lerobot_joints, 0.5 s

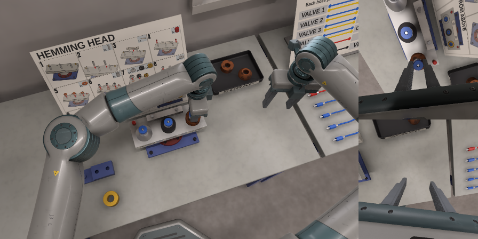R joints 115 72 -99 103 -79 102 -133, 519 -498 184, 0 0 -100, -27 -96 0, 66. L joints 100 -15 -87 65 98 -95 164, 564 -229 148, 0 0 -100, 99 -11 0, 27. Torso joints 641. Base. Camera 233 -95 959, 37 -9 -93, -24 -97 0
{"right_j1.pos": 114.5, "right_j2.pos": 72.4, "right_j3.pos": -98.8, "right_j4.pos": 103.1, "right_j5.pos": -79.4, "right_j6.pos": 102.4, "right_j7.pos": -133.0, "right_grip.pos": 51, "left_j1.pos": 100.0, "left_j2.pos": -14.8, "left_j3.pos": -86.9, "left_j4.pos": 64.8, "left_j5.pos": 98.3, "left_j6.pos": -94.6, "left_j7.pos": 163.9, "left_grip.pos": 21, "t1.pos": 640.6, "forward.pos": 0.0, "left.pos": 0.0, "turn_left.pos": 0.0}

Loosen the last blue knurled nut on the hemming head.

{"right_j1.pos": 114.5, "right_j2.pos": 72.4, "right_j3.pos": -98.8, "right_j4.pos": 103.1, "right_j5.pos": -79.5, "right_j6.pos": 102.4, "right_j7.pos": -133.0, "right_grip.pos": 51, "left_j1.pos": 99.3, "left_j2.pos": -14.9, "left_j3.pos": -85.8, "left_j4.pos": 64.5, "left_j5.pos": 97.2, "left_j6.pos": -95.4, "left_j7.pos": 144.7, "left_grip.pos": 29, "t1.pos": 640.6, "forward.pos": 0.0, "left.pos": -0.1, "turn_left.pos": 0.0}
